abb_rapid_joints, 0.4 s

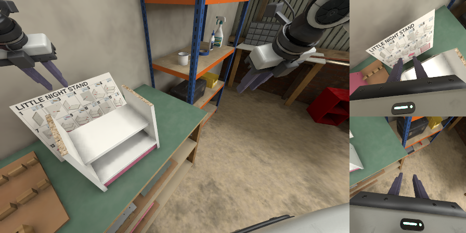R joints 127 73 -102 120 86 -92 47, 462 -361 355, 46 -13 -88, -6 -99 12, 36. L joints 100 36 -76 70 73 -93 43, 654 281 355, 41 8 -91, 19 -98 0, 36. Torso joints 391. Base. Head -15 43. Camera 150 -21 585, 70 -19 -69, -26 -97 0
T_ROB_R: MoveAbsJ [127.1,73.1,-101.8,120.5,85.5,-91.7,46.8], vmax, fine, tool0;
T_ROB_R: g_MoveTo 35.9;
T_ROB_L: MoveAbsJ [99.5,35.7,-76.2,70.2,73.2,-93.3,42.6], vmax, fine, tool0;
T_ROB_L: g_MoveTo 36.0;
Set_torso [390.9];
Set_base [0.0,0.0,0.0];
Set_head [-14.9,43.4];

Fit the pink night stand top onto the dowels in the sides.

T_ROB_R: MoveAbsJ [126.9,73.2,-101.8,120.3,85.4,-91.5,46.8], vmax, fine, tool0;
T_ROB_L: MoveAbsJ [99.6,35.6,-76.4,70.6,72.7,-93.6,43.3], vmax, fine, tool0;
Set_base [-37.7,-4.1,12.4];
